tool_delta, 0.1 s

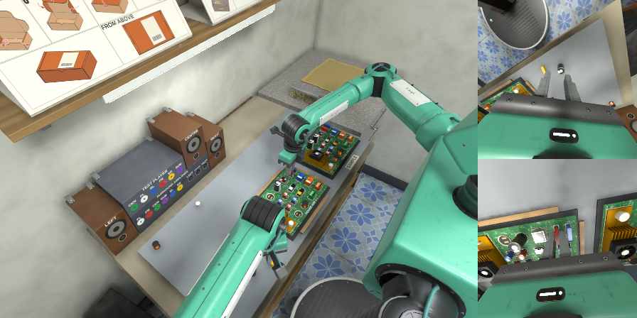R 159 801 688, 0 100 0, 62 0 78, 8. L 28 699 297, 0 100 0, -98 0 -18, 29. Base. Camera 867, -3 73 68, 100 4 0

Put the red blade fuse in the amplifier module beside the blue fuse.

R500500509500500500492 L500500500
